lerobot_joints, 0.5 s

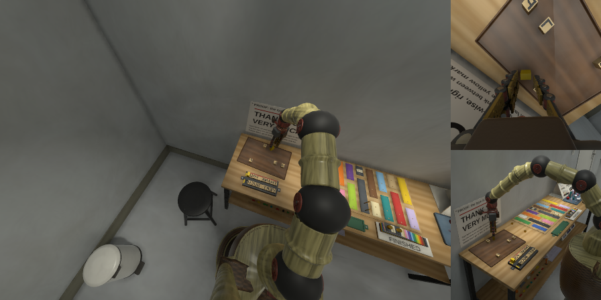R joints -3 42 28 64 0 46 143, 739 38 77, 0 0 -100, -64 76 -1, 33. Torso joints 261. Base. Camera 49 211 959, 52 14 -84, 26 -96 0
{"j1.pos": -3.0, "j2.pos": 42.3, "j3.pos": 27.9, "j4.pos": 63.5, "j5.pos": -0.3, "j6.pos": 45.7, "j7.pos": 143.1, "grip.pos": 25, "t1.pos": 261.3, "forward.pos": 0.0, "left.pos": 0.0, "turn_left.pos": 0.0}

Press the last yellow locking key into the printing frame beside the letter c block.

{"j1.pos": -3.1, "j2.pos": 43.6, "j3.pos": 28.3, "j4.pos": 63.0, "j5.pos": -0.2, "j6.pos": 44.4, "j7.pos": 143.1, "grip.pos": 25, "t1.pos": 261.3, "forward.pos": 0.2, "left.pos": 0.1, "turn_left.pos": 0.0}
